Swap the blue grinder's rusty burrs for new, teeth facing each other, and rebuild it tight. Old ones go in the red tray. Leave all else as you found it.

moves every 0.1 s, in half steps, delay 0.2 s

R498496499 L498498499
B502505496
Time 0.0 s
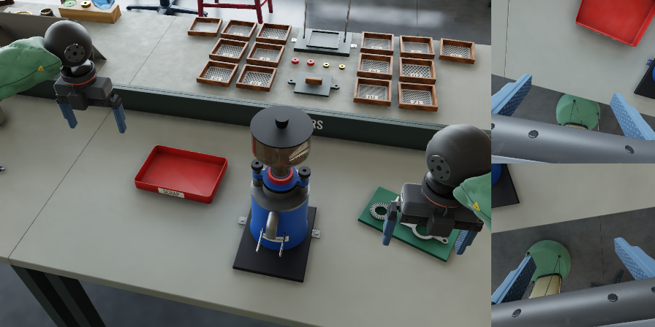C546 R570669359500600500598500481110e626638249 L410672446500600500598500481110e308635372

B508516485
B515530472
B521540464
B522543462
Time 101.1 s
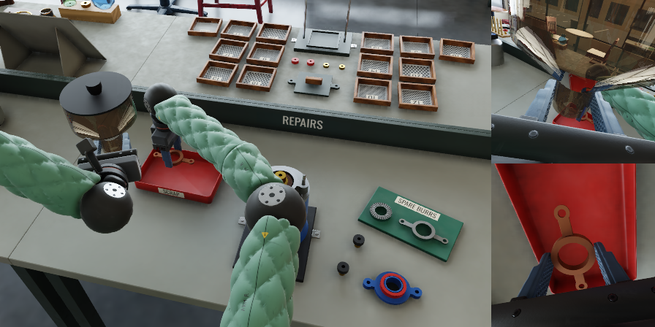C546 R440744485500600500470500405057e508673379 L424662426482516597598500519047e322600391

R503538495
R501526498
R501510498
hold
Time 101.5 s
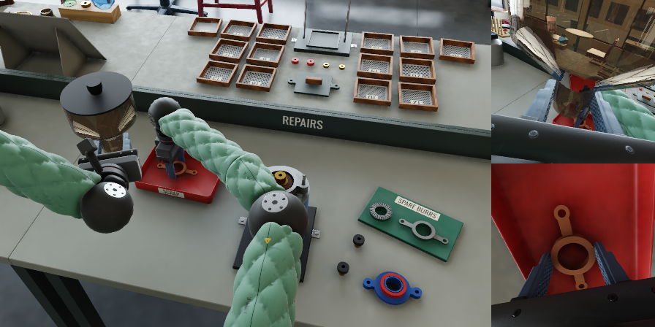C546 R440752485500600500470500405057e509678379 L424661426482516597598500519047e322600391

hold
hold
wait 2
R501494498
hold
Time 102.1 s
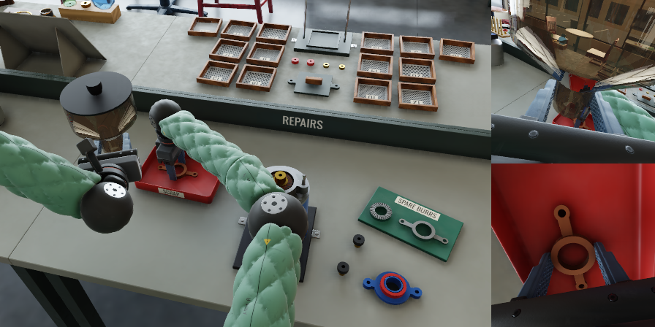C546 R440752485500600500470500405057e509679379 L424662426482516597598500519047e322600391

hold
R501496496500500500510
R501496496500500500509
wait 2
R501482498
R501460498
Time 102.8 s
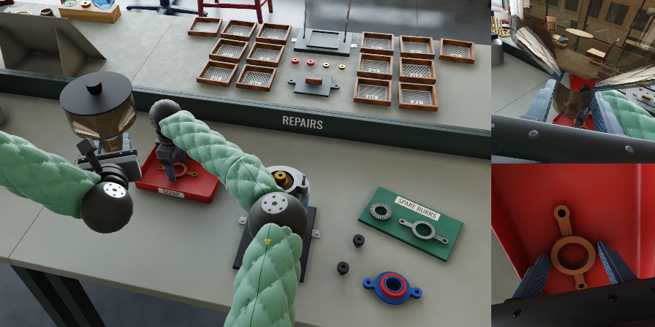C546 R440752485500600500470500405066e509678379 L424661426482516597598500519047e322600391

R505430495e494470501
R513408487
R531398476500498500500
R553404461
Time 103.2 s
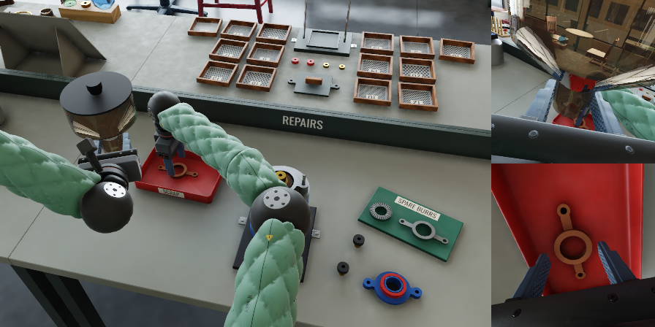C546 R441740484500600500470500405066e511671378 L424661426482516597598500519047e322600391

R567414452
R570420447500498502500
R568418447500498500536
R568418447
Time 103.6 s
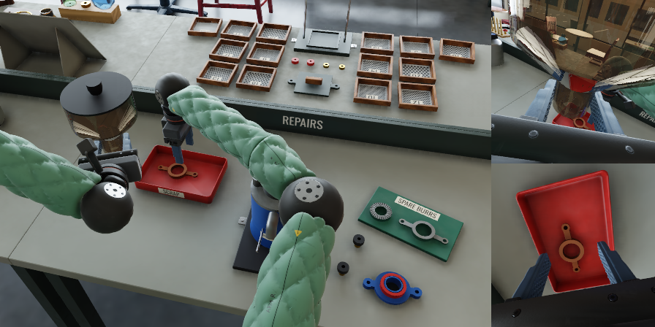C546 R455720474500600501471501404066e528661372 L425661426482516597598500519047e322600391

R566418448498498500500
R572416446
R574418446
R573422444
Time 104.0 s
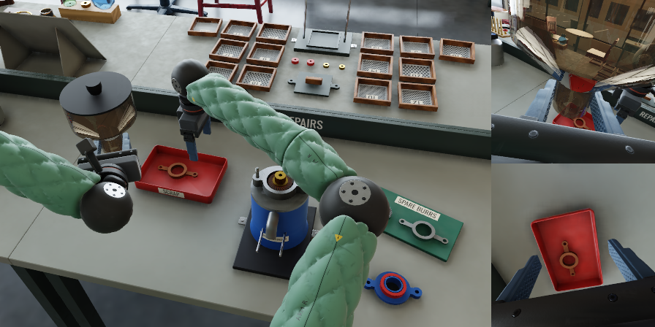C546 R469703464500600500472500404102e544652364 L424661426482516597598500519047e322600391

R575434442500498500500e557474456
R582444438e564478448
R589458434
R593474431
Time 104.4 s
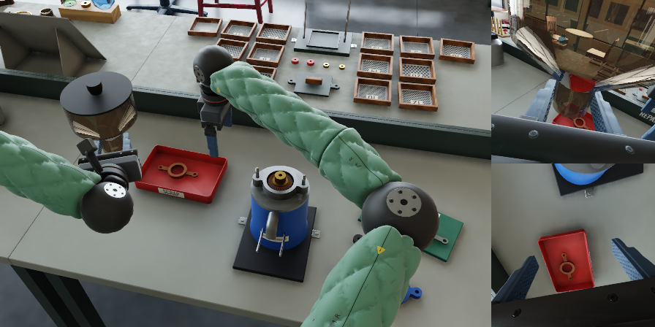C546 R485691452500600501473501404102e559645352 L424661426482516597598500519047e322600391

R594488429498498500500
R594494429
R585500435
R573510444e551514445
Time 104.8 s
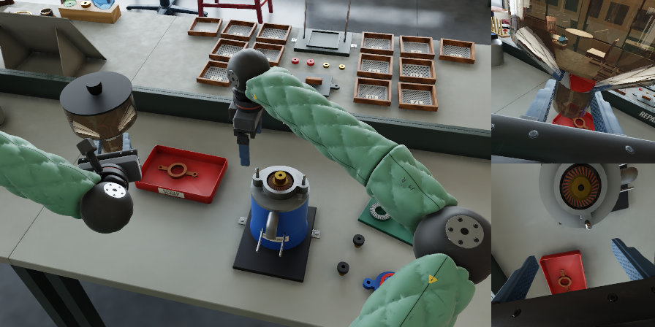C546 R502689440500600501474501403102e575645337 L425661426482516597598500519047e321600391

R552528459
R529546477500498498500
R510558491
R499560496
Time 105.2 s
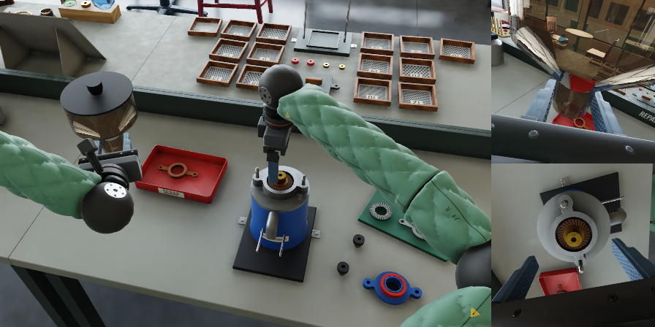C546 R514696431500600501475501403102e584648327 L425661425482516597598500519047e321600391

R498558499
R500552498
R499534496
R499516496
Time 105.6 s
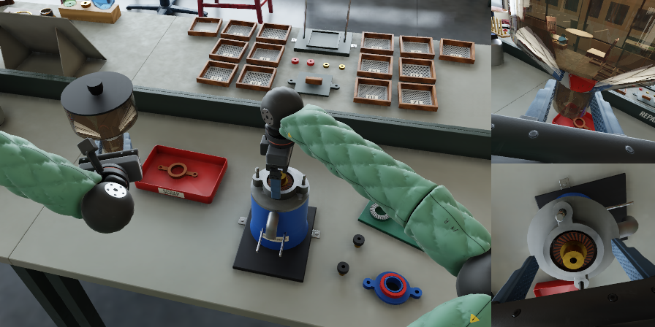C546 R514708431500600500475500403102e586654327 L425661426482516597598500519047e322600391

hold
hold
hold
hold
R498496499
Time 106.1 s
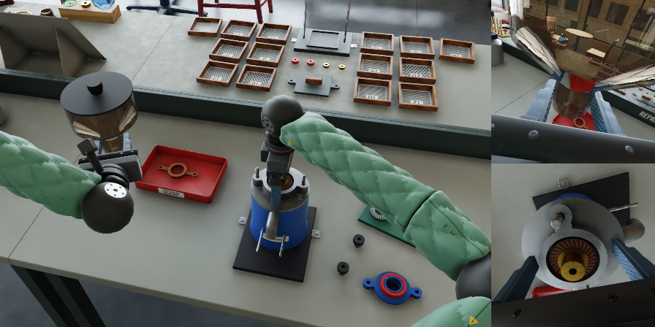C546 R514709431500600500475500403102e586656327 L425661426482516597598500519047e322600391

R496496501
hold
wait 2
R499496496500500500460
R499496496500500500460
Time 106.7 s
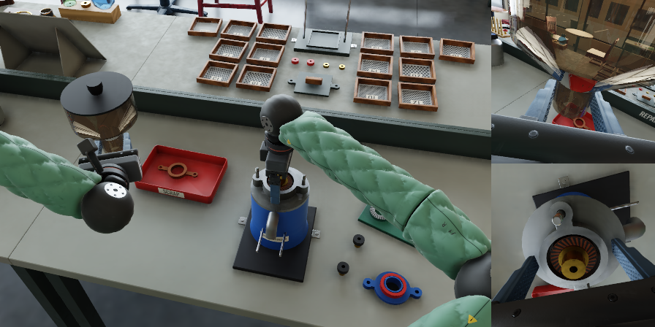C546 R514709431500600500475500403102e586655327 L425661426482516597598500519047e322600391

R500496498500500500460
R500498498500500500490
R498486499500500500490
R498466499500500500490e492488508
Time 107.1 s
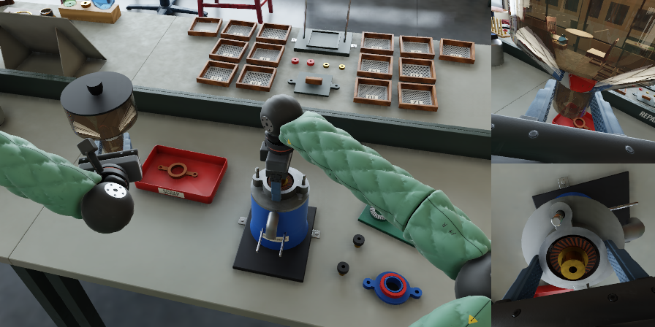C546 R514709431500600500475500403083e586655327 L425661426482516597598500519047e322600391

R500446498e490478509
R500434498e491478506
R498432499e490482509
R498434499e488478509
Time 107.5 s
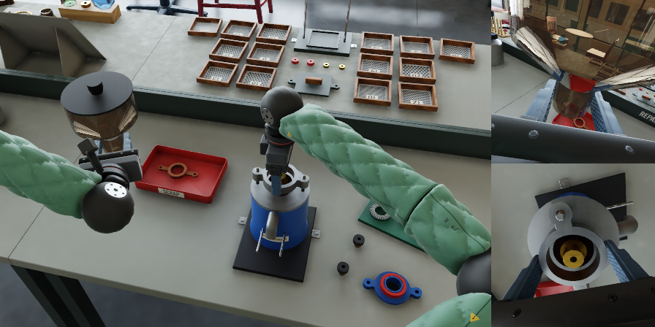C546 R514701431500600500475500403083e585651327 L425661426482516597598500519047e322600391

R505440503
R517440510
R536458524
R561478541
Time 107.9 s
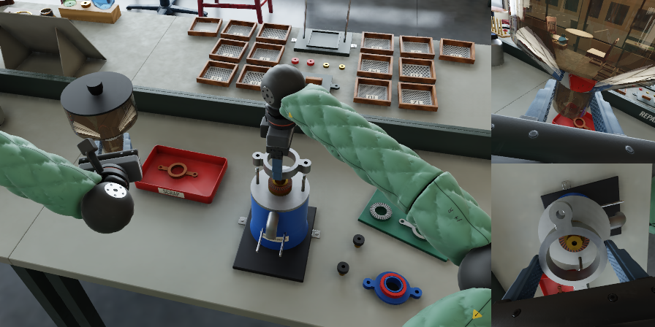C546 R515689432500600500475500403083e584646327 L425661426482516597598500519047e322600391

R577496556
R588500562
R588506562e482512527
R590516561e479516532
